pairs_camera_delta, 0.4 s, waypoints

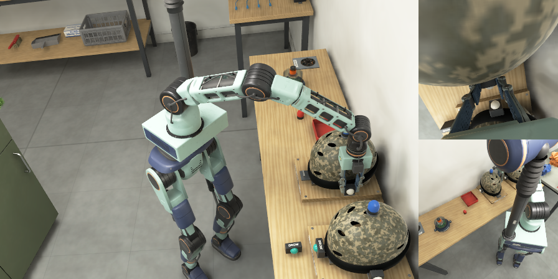R 507 170 1485, 12 72 68, 99 -9 -9, 37. Base. Camera 1290, -12 -72 -68

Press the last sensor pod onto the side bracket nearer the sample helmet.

position x=+0 y=-3 z=-3 rotation rx=-0.1 ry=-0.3 rz=+0.4 grip=+19 | base forward=+0 left=+0 turn_left=+0.0
